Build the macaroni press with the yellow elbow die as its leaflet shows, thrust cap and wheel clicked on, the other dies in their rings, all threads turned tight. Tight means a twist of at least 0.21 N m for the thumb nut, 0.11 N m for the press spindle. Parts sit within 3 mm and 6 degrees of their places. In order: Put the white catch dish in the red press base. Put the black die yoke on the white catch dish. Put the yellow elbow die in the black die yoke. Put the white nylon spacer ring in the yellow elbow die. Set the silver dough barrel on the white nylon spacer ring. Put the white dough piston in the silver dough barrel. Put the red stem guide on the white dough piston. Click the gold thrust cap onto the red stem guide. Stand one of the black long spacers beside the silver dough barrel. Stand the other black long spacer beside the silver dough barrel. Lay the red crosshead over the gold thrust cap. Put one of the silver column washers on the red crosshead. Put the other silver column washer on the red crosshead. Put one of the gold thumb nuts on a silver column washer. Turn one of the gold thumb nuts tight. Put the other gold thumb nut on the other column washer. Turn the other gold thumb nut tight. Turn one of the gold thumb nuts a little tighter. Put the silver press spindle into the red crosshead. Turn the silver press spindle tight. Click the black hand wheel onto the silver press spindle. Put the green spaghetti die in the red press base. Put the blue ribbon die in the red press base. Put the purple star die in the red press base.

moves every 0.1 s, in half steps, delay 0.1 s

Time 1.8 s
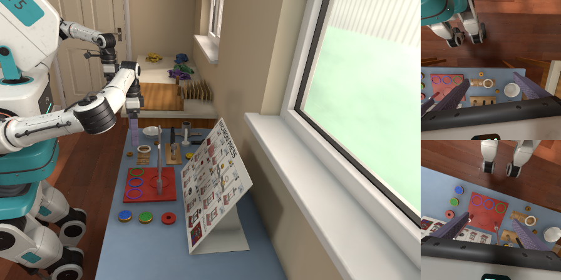C530 R436637485500600500468500595128e433580411 L394627552500600500467500595128e328558587

hold
R500494500 L500494500
R500480500e500482500 L500480500e500482500
R500464500e500464500 L500464500e500464500
R500456500e500456500 L500456500e500456500
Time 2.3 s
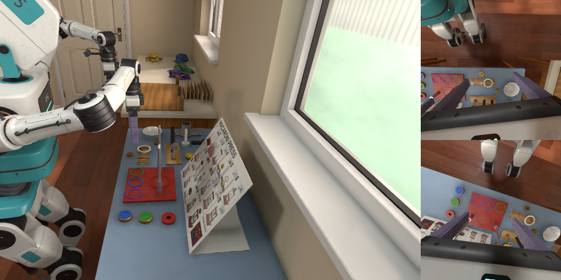C530 R436633485500600500468500595128e433576411 L394623552500600500467500594128e328554586

R500458500e500458500 L500458500e500458500
R500466500e500462500 L500466500e501460502
R500482500e502476499 L500482500e501476502
hold
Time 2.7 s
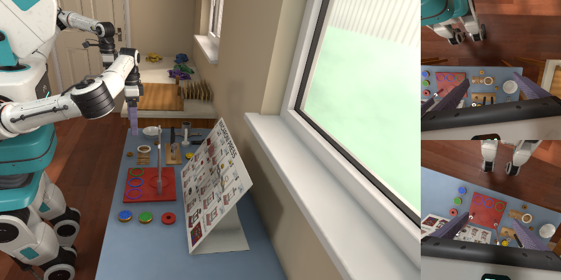C530 R436625485500600500467500595128e433568410 L394615552500600500467500595128e328546587

hold
hold
hold
hold
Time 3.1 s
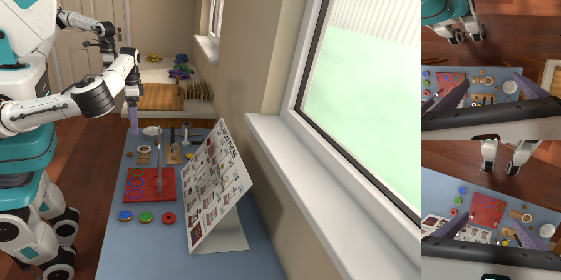C530 R436626485500600500468500595128e433568410 L394616552500600500467500595128e328546587

hold
L497498505500496500500
L495496512502492499500
L492494522502488499500
L489492527502484499500e474500501
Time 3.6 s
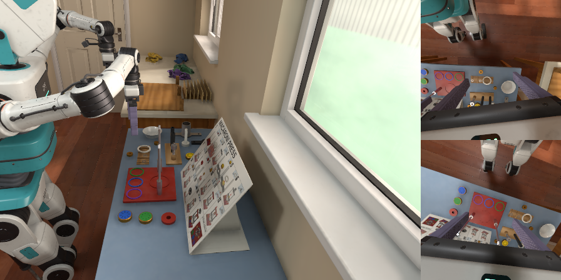C530 R436626485500600500468500595128e433568410 L393615554501600501462500593128e325547587

L487492534502480496500e467500501
L483490538502476496500e463504505
L476490543502472496500e460508505
L473492546500468497500e454512505
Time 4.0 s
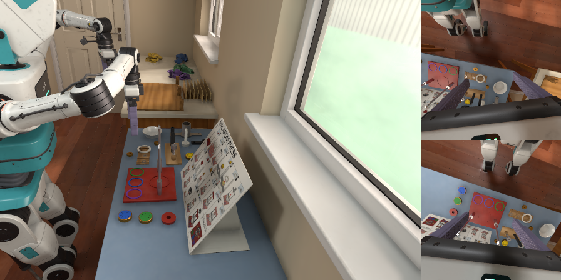C530 R436626485500600500467500595128e433568410 L389613563504600502446500584128e317548588

L471494546500466497500e453518506
L468496546499464496500e451522507
L465498545497462497500e450526509
L462502542495460497500e451532507
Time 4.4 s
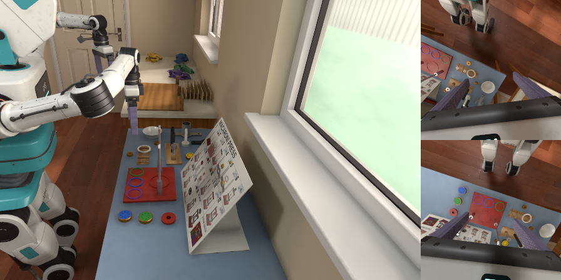C530 R436625485500600500468500595128e433568410 L382612573506600501425504566128e306553590

R500500500 L463508537492460496500e452538509
L466512531490462498500e457544511
L468516524490464498500e465550511
L473522518489464499500e469552510
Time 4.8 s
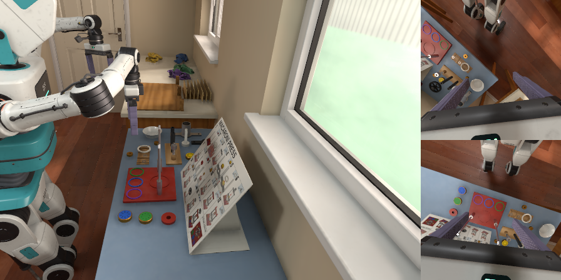C530 R436625485500600500467500595128e433568410 L375614580510599496409511541128e296564593

L476526509487466500500e478554511
L483528501487470503500e488554513
L489528496487472503500e498552513
L497528490487474503500e506554513
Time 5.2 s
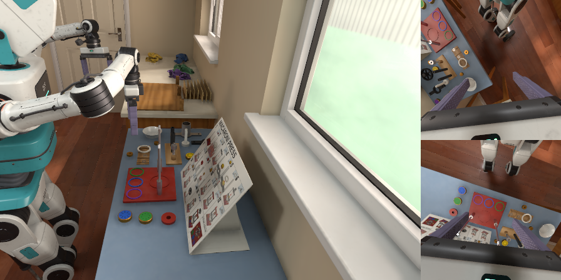C530 R436625485500600500468500595128e433568410 L371620580511599488402513516128e292577595

L501526483488478505500e516556516
L506526479490482506500e524552516
L510522478492486506500e533548517
L515518474495488507500e539544515
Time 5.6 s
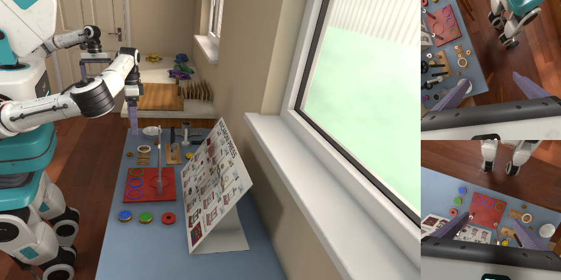C530 R436625485500600500468500595128e433568410 L372626576510598481401510501128e297588599

Re498498501 L516514473498490507500e543536514
L519510473500492506500e547528513
L521506475502492506500e549520511
L519506476504494507500e547510510
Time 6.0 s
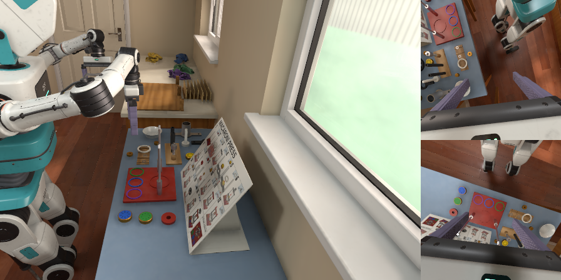C530 R436625485500600500467500595128e433567410 L376628571506598482400505493128e307594601

L517502480508494506500e546502508
Re499502498 L517498483510496505500e544496505
L517496486510496505500e539492506
L514496488511496504500e535490504
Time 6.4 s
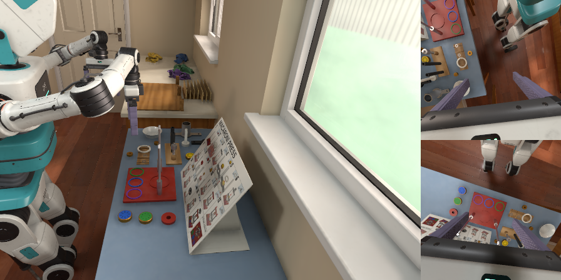C530 R436625485500600500468500595128e433567410 L380628567502599488401501490128e317594602

L511494491510496502500e533492501
Re500502500 L509494492510496502500e527490501
L509494495510496502500e523486499
L507494496508498501500e516488500
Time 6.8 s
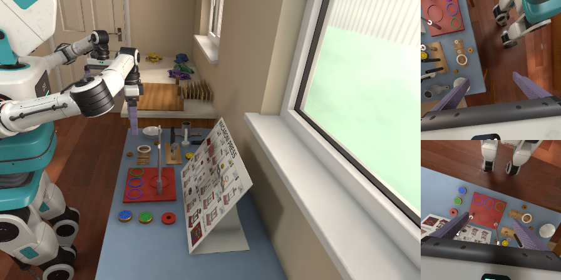C530 R436626485500600500468500595128e433567410 L382627565500600496401500487128e324591602

L506496498506498500500
L503498500504498502500
L502498499503498500500
hold
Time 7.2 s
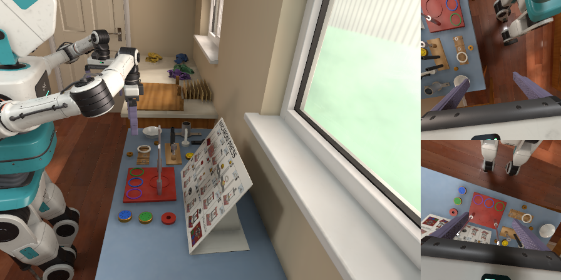C530 R436625485500600500468500595128e433567410 L383626565500600500401500485128e326590602

hold
hold
B500500502
B500500510
B500500522
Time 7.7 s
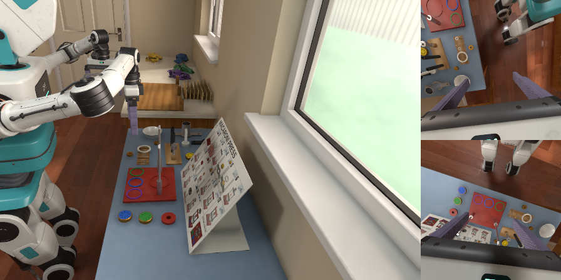C530 R436625486500600500467500594128e434567412 L383626565500600500401500485128e325590602

B500500534
R500500503 L497500503 B500500546
R500500503 B500500556
L498500501 B500500564
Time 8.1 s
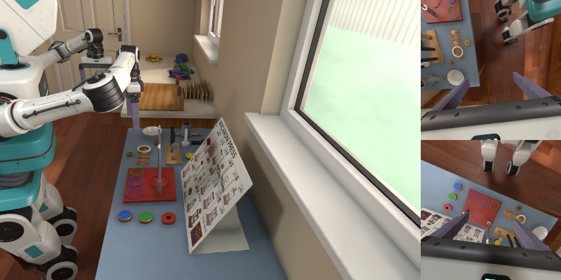C530 R433625498500600500456500590128e440567427 L370626571500600500404500473128e306590600

R498500501 B500500570
B500500574
B500500575
B500500574
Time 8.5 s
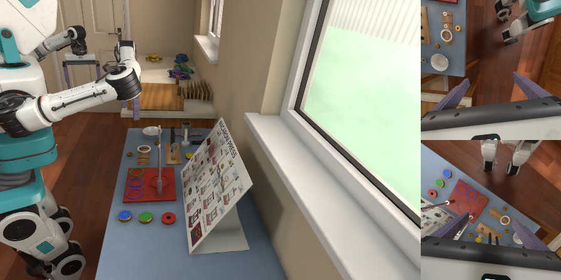C530 R423625520500600500438500578128e445567452 L346626577500600500412500453128e276590592

B500500571
B500500565
B500500558
B500500549
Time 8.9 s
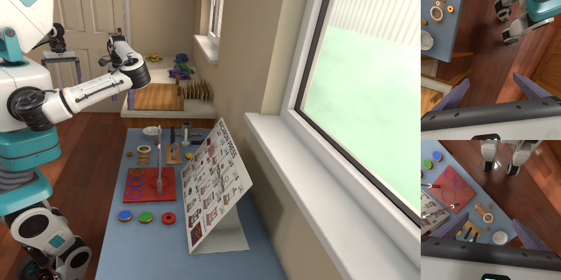C530 R408625539500600500423500563128e445567476 L322626579500600500424500435128e251590579

B500500538
R502500499 B500500525
B500500513
R503500497 L503500500 B504500503
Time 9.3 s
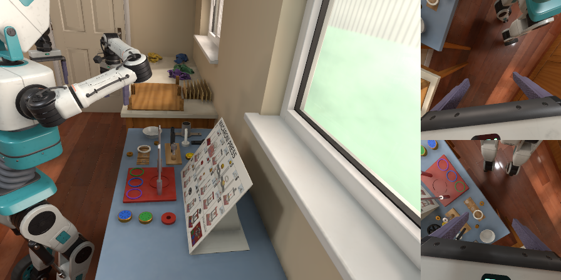C530 R400625547500600500417500555128e443567486 L310626577500600500431500428128e241590572

R502500499 B515500499
B529500500
B543500501
B552500501
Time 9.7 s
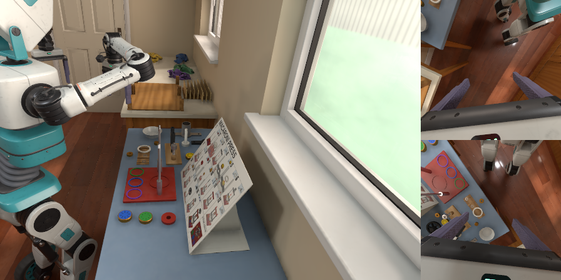C530 R405625554500600500416500555128e450567495 L315626584500600500431501428128e248590582

B557500501
B558500501
B555500501
B547500501
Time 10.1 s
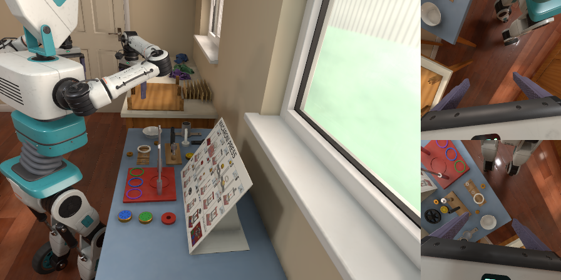C530 R419625575500600500416500555128e464567517 L328626606500600500431500428128e262590602

B536500500
B523500500
B509500500
B501500495
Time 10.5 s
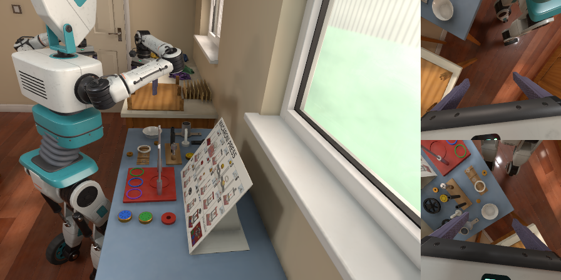C530 R427626587500600500416500555128e470567526 L336626618500600500431500428128e268590612

B498500487
B499500477
L504500502 B500500467
R503500500 B501500458
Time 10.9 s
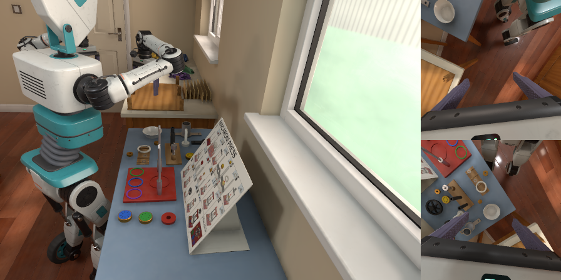C530 R430625583500600500419500559128e471567518 L341626618500600500428500431128e275590617

R502500499 B501500450
R502500499 B501500443
B500500437
L502500499500502500500 B500500432
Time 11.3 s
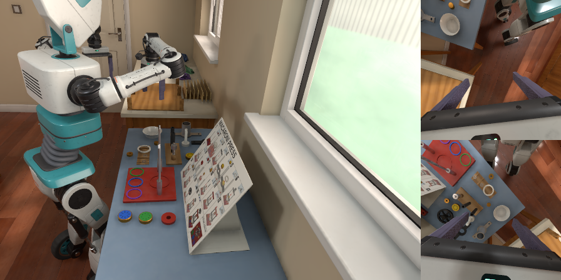C530 R442625570500600500430500571128e472567498 L360626619500600500417500444128e296590629

R500500497 B500500427
B500500424
B500500422
L500500500 B500500421
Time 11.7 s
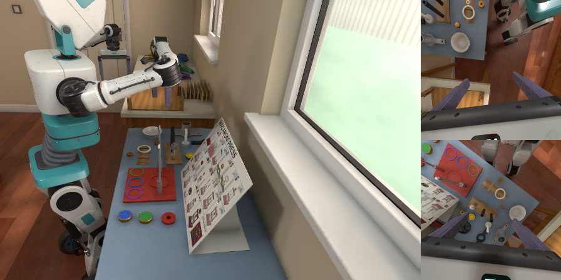C530 R455625548500600500447500585128e467568471 L386626614500600500406500465128e327590639

B500500421
B500500422
B500500425
B500500429
